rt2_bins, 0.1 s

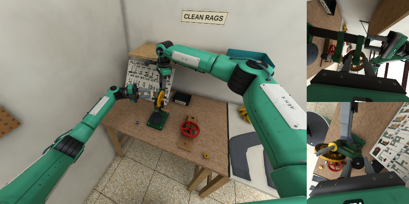R 745 -111 281, 0 1 -100, 98 21 0, 37. L 708 -26 244, -13 -99 1, 1 1 100, 36. Head -5 42. Camera 142 -5 692, 74 -6 -67, -9 -100 0

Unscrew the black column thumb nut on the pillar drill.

0 128 128 128 128 128 170 255 128 128 128 128 128 128 173 128 128
